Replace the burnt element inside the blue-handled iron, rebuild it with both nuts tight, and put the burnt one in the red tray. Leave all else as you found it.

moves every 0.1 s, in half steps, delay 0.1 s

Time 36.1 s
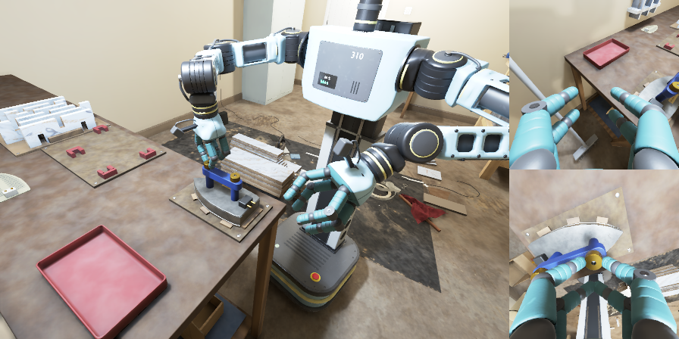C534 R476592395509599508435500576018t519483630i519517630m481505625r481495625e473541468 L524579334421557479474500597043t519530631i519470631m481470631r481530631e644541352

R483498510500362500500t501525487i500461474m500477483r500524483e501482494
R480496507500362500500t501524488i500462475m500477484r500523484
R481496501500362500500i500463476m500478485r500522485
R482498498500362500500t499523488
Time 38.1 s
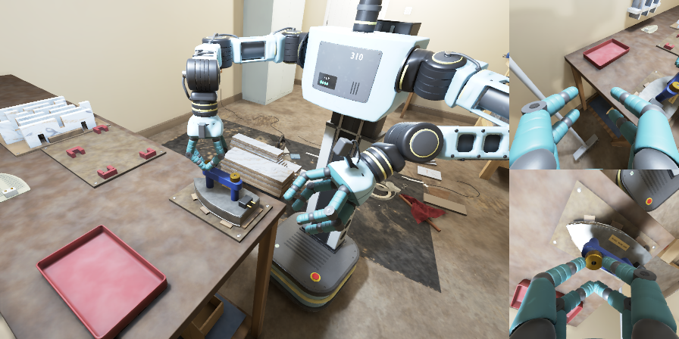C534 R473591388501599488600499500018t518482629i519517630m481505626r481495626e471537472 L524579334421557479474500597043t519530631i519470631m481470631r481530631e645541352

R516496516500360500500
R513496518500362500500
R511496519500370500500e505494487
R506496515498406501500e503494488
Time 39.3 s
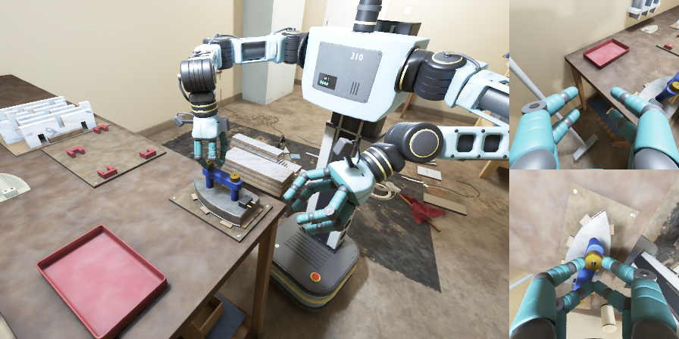C534 R477591391512599497525500597019t518482630i519517630m481505626r481495626e472538470 L524579334421557479474500597043t519530631i519470631m481470631r481530631e645542352

R493498490498598501500t500496500i500504500m500504500r500496500
R490498490500620500500e498496504
R487498492500632500500t500500499e498494504
R483498493500638500500t500501500i500502500m500507502r500493502e500494503
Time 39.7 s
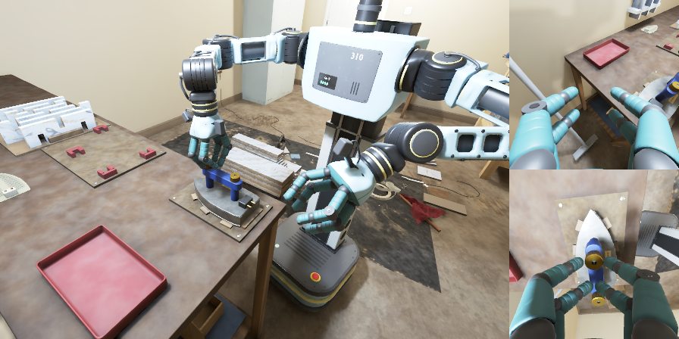C534 R476591389509599491570500572028t518478630i519522631m481509626r481491626e471538471 L524579334421557479474500597043t519530631i519470631m481470631r481530631e644542352

R483500497500638500500t500499501m500510504r500490504e500496503
R481500501500638500500m500511504r500489504e500494497
R482500506500638500500m500509503r500492503
R481498508500640500500r500495502
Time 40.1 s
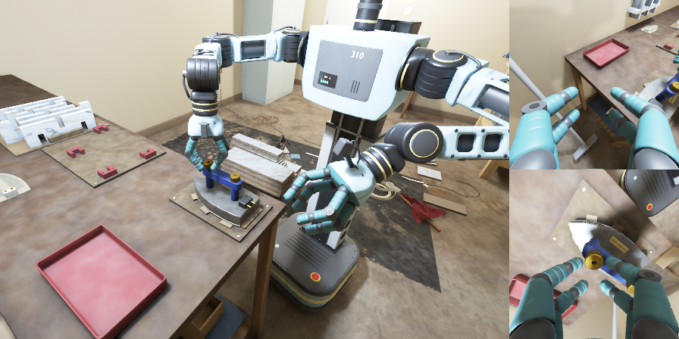C534 R473591388501599488600500508029t518478630i519523631m481516629r481484629e471537472 L524579334421557479474500597043t519530631i519470631m481470631r481530631e644541352

R484498512500640500500t500499500r500497501
R486498515500638500500i500501500
R490500520500638500500m500501500r500498500e505494489
R492498520498638501500
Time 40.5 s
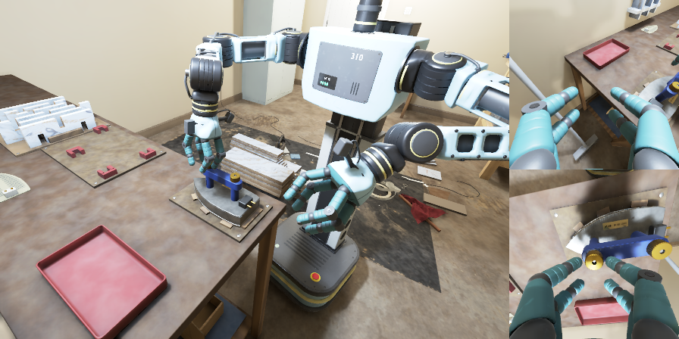C534 R470591389491599492566500425031t518476631i519524631m481523631r481477631e472537471 L524579334421557479474500597043t519530631i519470631m481470631r481530631e644542352

R496498522498638501500
R501498522500638500500m500501500
R505500521499638498500
R508500521500638500500e506504488
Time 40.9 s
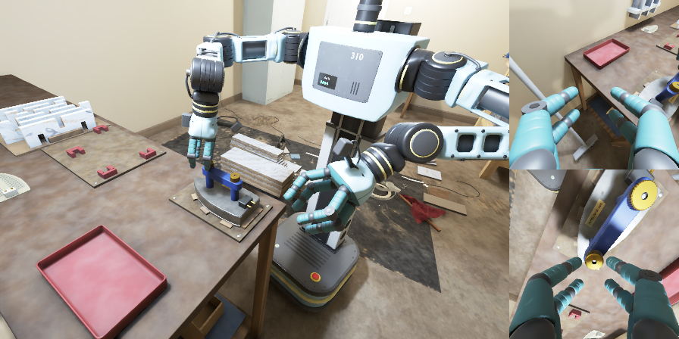C534 R468591393488599501490500401032t518476631i519524631m481523631r481476631e472537469 L524579334421557479474500597043t519530631i519470631m481470631r481530631e644542352

R511500519500638500500e506504491
R514498517500640500500e505500489
R517498513500640500500
R519500509500638500500
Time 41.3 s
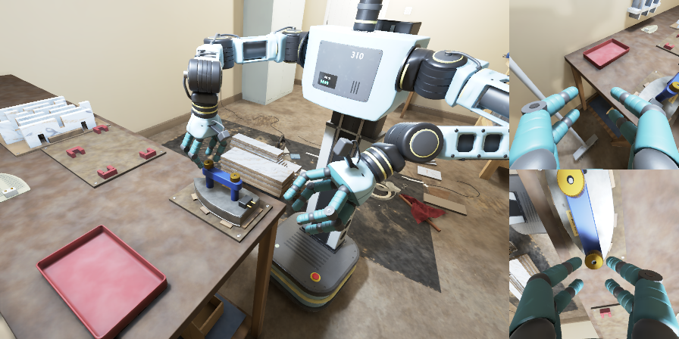C534 R470591396493599509420500440032t518476631i519524631m481524631r481476631e473537468 L524579334421557479474500597043t519530631i519470631m481470631r481530631e644541352

R521498505500638500500
R521500502500638500500
R520498498500638500500e502508499
R518498494500638500500e500504500
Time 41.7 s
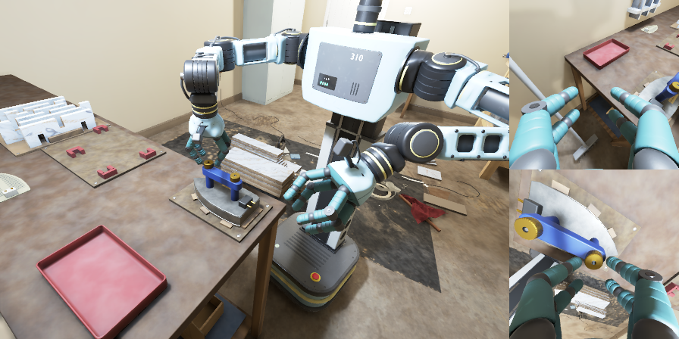C534 R474591397502599512402500519032t518476631i519524631m481524631r481476631e473539467 L524579334421557479474500597043t519530631i519470631m481470631r481530631e645542352

R515500490500638500500
R512500489500630500500
R507498493500592500500
R503498498500548500500
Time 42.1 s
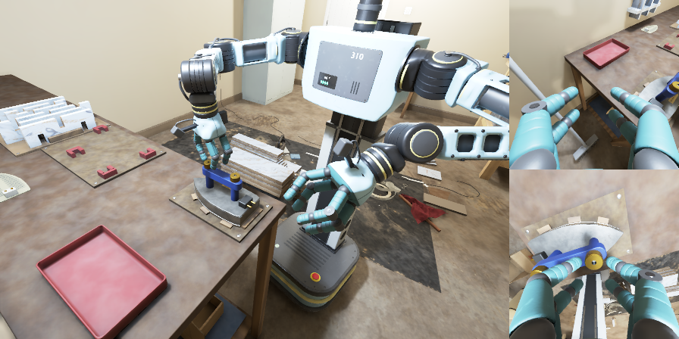C534 R476591395510599507438500579032t518476631i519524631m481524631r481476631e473541468 L524579334421557479474500597043t519530631i519470631m481470631r481530631e644542352

R501500502500516500500
hold
hold
Rt500504500i500496500m500496500r500505500
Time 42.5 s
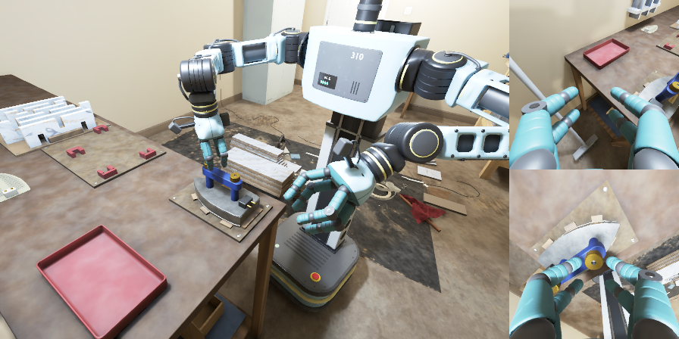C534 R477591394511599504465500594032t518476631i519524631m481524631r481476631e473541468 L524579334421557479474500597043t519530631i519470631m481470631r481530631e644542352

R502500503500498500500
R502500503500496500500t500504500i500496500m500496500r500505500
R501500504500488500500t500504500i500496500m500496500r500504500
R499500508500462500500t500503499i500494498m500494498r500506498
R494498512500430500500t500518492i500472487m500472487r500528486
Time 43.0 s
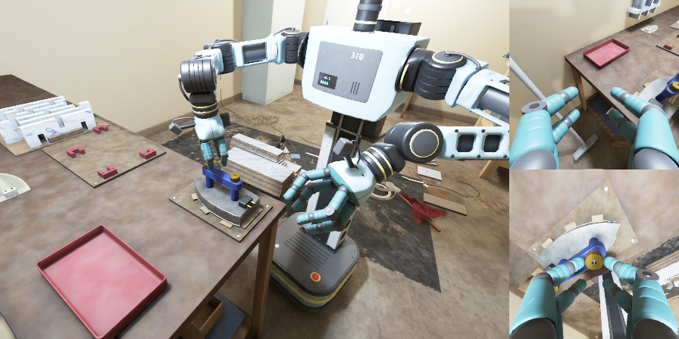C534 R477591394511599505464500593025t518480631i519521631m481520631r481481631e473541468 L524579334421557479474500597043t519530631i519470631m481470631r481530631e644542352

R490498514498398501500t500531482i500455468m500457469r500543468
R488498514498378501500t500536476i500451458m500459463r500542462e503490493
R485498513500366500500t500532480i500454463m500468473r500532472e503484493
R483496510500362500500t500532482i500454465m500469475r500532475e503486493
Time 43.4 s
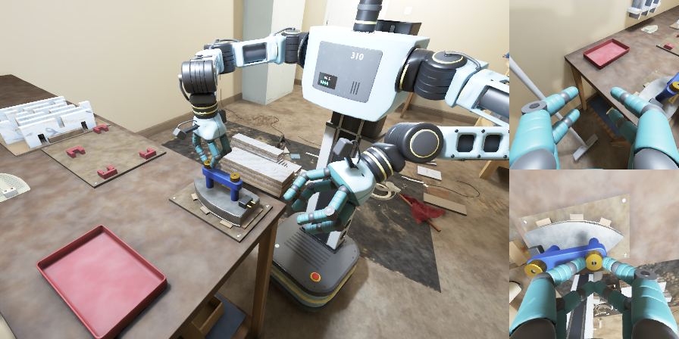C534 R476592396507599509422500563018t518483629i519517630m481505625r481496625e473541468 L524579334421557479474500597043t519530631i519470631m481470631r481530631e644542352

R480496507500362500500t501531483i500455466m500469476r500530476e501488494
R481498501499362498500t501530483i500456467m500470477e500492500
R480498497500362500500t500529484i500457469m500471478r500529477e500492500
R483498493500362500500t499528485i500458471m500472479r500527479e498488501
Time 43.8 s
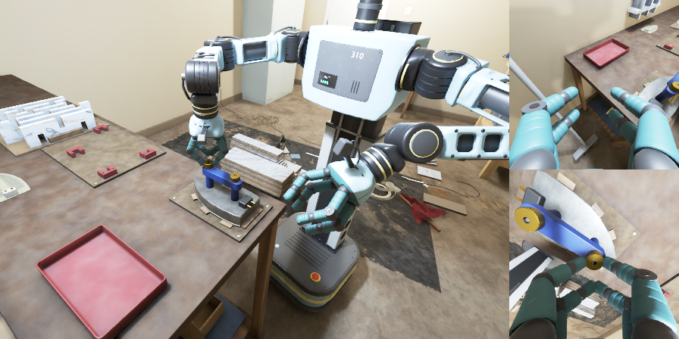C534 R472592397498599512401500486018t519483629i519517630m481505626r481496625e473539467 L524579334421557479474500597043t519530631i519470631m481470631r481530631e644541352

R485498489500362500500t499527486i500459472m500473480r500526480
R488498487500362500500i500460473m500474481r500526481
R491496484500360500500
R496498483500360500500t501526487i500460474m500474482r500525482
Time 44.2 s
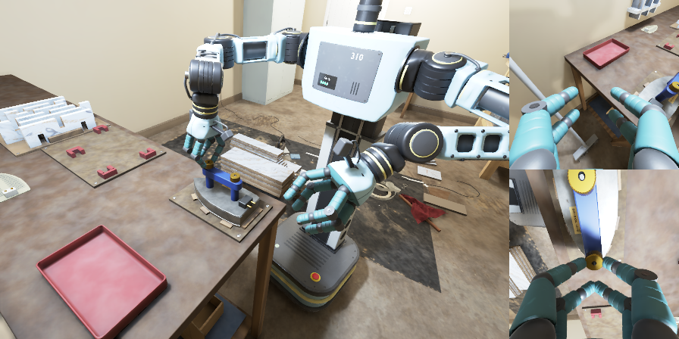C534 R469592395491599508435500424018t518483629i519517630m481505626r481496626e473537468 L524579334421557479474500597043t519530631i519470631m481470631r481530631e644542352

R500498483500362500500e496492508
R503498483500362500500m500475482
R508498484500362500500i500461475m500475483
R512498486500362500500
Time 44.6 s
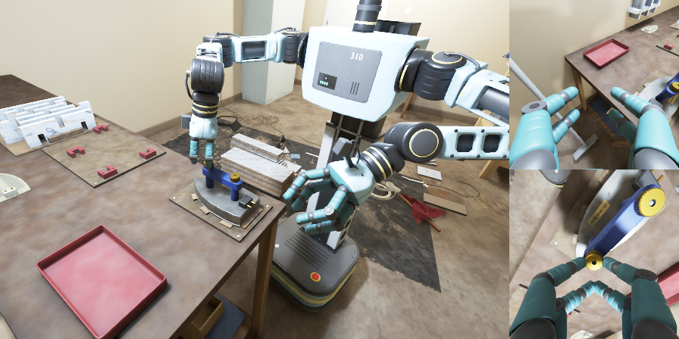C534 R468591391488599497523500403018t519483629i519517630m481505626r481496626e472536470 L524579334421557479474500597043t519530631i519470631m481470631r481530631e644542352

R515498490500362500500t499525488r500524483
R517498493500362500500e498502501
R519498496500362500500e500502503
R520498498500362500500e501500502
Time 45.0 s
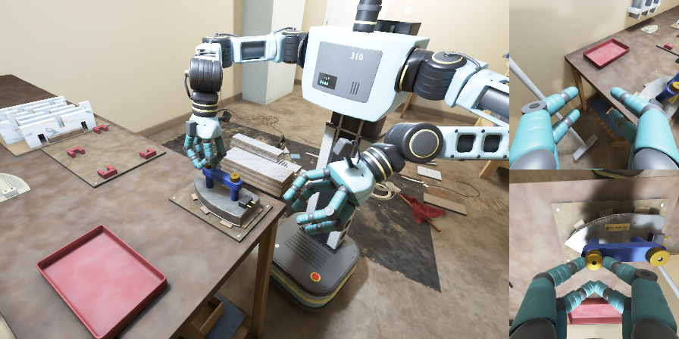C534 R470591389493599490581500442018t519483629i519518630m481505626r481496626e471537471 L524579334421557479474500597043t519530631i519470631m481470631r481530631e645542352

R521498502500362500500i500462476m500476484r500524484e502504496
R520500508500360500500e502502496
R518500512500360500500
R518498514500362500500t500524489i500462477m500477484r500523484
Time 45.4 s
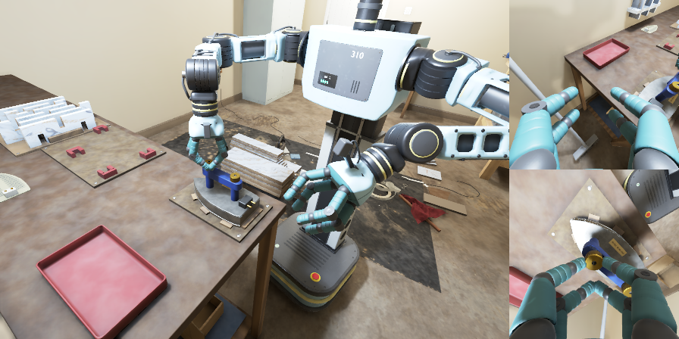C534 R474591388504599488595500530018t518483629i519518630m481505626r481496626e471537471 L524579334421557479474500597043t519530631i519470631m481470631r481530631e644541352

R514498517498362501500i500463477m500477485
R511498519498370501500i500463478r500522485
R506496515500406500500t500523489i500464478m500478485
R503492510t500523490i500464479m500478486r500521486
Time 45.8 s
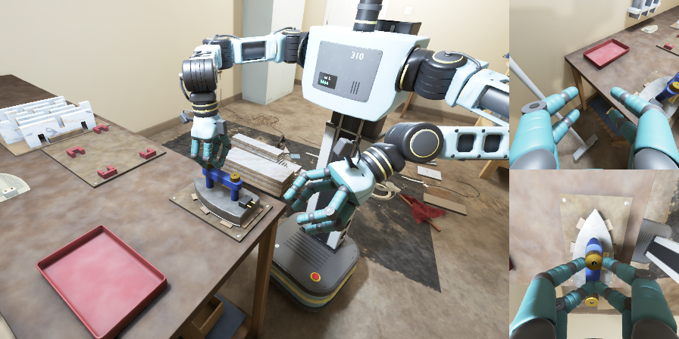C534 R477591390511599494543500590018t518483629i519518630m481506626r481496626e472538470 L524579334421557479474500597043t519530631i519470631m481470631r481530631e645541352

R501488504500484500500
R501484502
R501484502t501517494i500471486m500485492r500514492
R500486503t501511497i500480492m500494497r500506497
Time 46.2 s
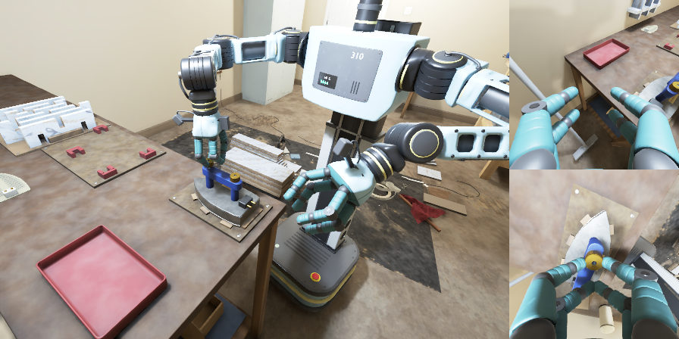C534 R477590391512599497522500597019t518483630i519517630m481506626r481496626e472538470 L524579334421557479474500597043t519530631i519470631m481470631r481530631e644541352

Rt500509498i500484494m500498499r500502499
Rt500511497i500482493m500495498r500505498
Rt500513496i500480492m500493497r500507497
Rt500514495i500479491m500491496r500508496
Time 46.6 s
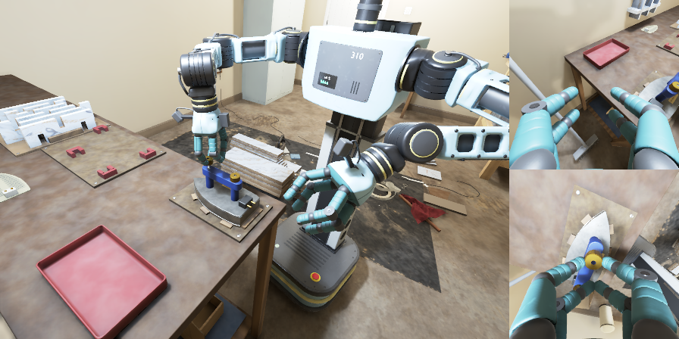C534 R477588391512599497523500597020t519482631i519518630m481507627r481494627e472537470 L524579334421557479474500597043t519530631i519470631m481470631r481530631e644541352

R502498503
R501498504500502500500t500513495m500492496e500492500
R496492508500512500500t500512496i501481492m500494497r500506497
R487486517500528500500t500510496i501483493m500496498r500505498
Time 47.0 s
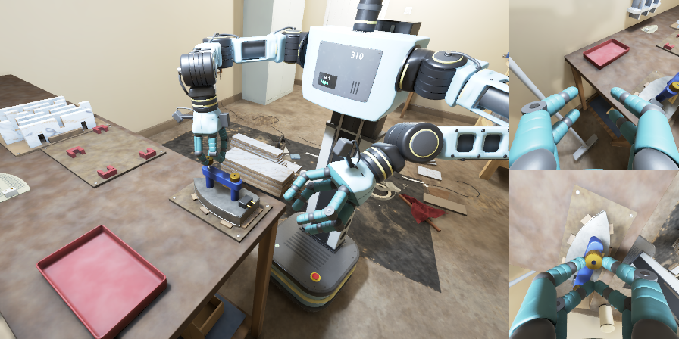C534 R477588391512599497523500597020t519482631i519518630m481506627r481495627e472537470 L524579334421557479474500597043t519530631i519470631m481470631r481530631e644541352

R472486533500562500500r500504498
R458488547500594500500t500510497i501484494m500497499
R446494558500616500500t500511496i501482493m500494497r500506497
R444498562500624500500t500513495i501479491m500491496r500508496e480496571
